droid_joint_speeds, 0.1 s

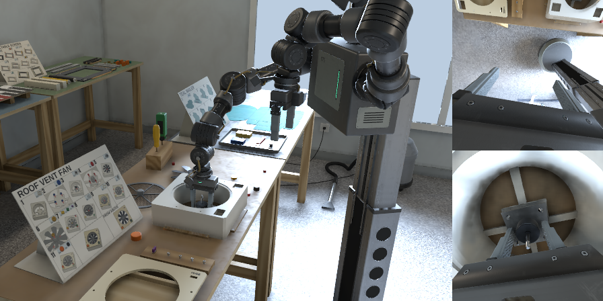R joints 75 -7 -121 50 -58 6 -87, 563 -42 37, 0 0 -100, 87 -50 0, 56. L joints 142 46 -122 130 -75 31 -49, 399 316 456, 0 0 -100, -61 -79 0, 110. Torso joints 931. Base. Camera 807 1464 878, -20 -91 -38, -98 20 3

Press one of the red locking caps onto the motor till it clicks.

[0.22, 0.17, 0.16, 0.48, -0.15, -0.11, 0.19, 0.49, 0.00, -0.01, 0.00, -0.01, 0.00, 0.00, 0.00, 0.00, 0.000, 0.000, 0.000, 0.00]
